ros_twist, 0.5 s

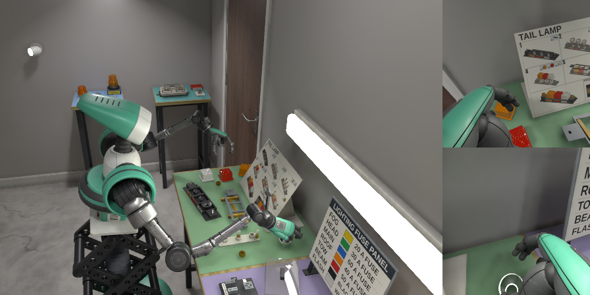R 659 -338 72, 39 42 -82, 75 -66 2, 61, tips 15 9 124, 24 84 126, 6 85 125, -10 40 66, -21 39 60. L 552 219 172, 2 -45 -89, -100 -4 0, 69, tips 15 -5 124, 24 -89 126, 6 -89 126, -10 -40 66, -21 -39 60. Base. Camera 9 -1458 1124, 27 84 -46, 96 -29 2

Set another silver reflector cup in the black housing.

right_twist: {linear: {x: -0.007, y: 0.013, z: -0.058}, angular: {x: -0.02, y: 0.03, z: 0.00}}
right_gripper: {position: 0.061}
right_thumb: {thumb_x: 0.000, thumb_y: 0.000, thumb_z: 0.000}
right_index: {index_x: 0.000, index_y: 0.000, index_z: 0.000}
right_middle: {middle_x: 0.000, middle_y: 0.000, middle_z: 0.000}
right_ring: {ring_x: 0.000, ring_y: 0.000, ring_z: 0.000}
right_little: {little_x: 0.000, little_y: 0.000, little_z: 0.000}
left_twist: {linear: {x: 0.000, y: 0.000, z: 0.000}, angular: {x: 0.00, y: 0.00, z: 0.00}}
left_gripper: {position: 0.069}
left_thumb: {thumb_x: 0.000, thumb_y: 0.000, thumb_z: 0.000}
left_index: {index_x: 0.000, index_y: 0.000, index_z: 0.000}
left_middle: {middle_x: 0.000, middle_y: 0.000, middle_z: 0.000}
left_ring: {ring_x: 0.000, ring_y: 0.000, ring_z: 0.000}
left_little: {little_x: 0.000, little_y: 0.000, little_z: 0.000}
cmd_vel: {linear: {x: 0.000, y: 0.000}, angular: {z: 0.000}}
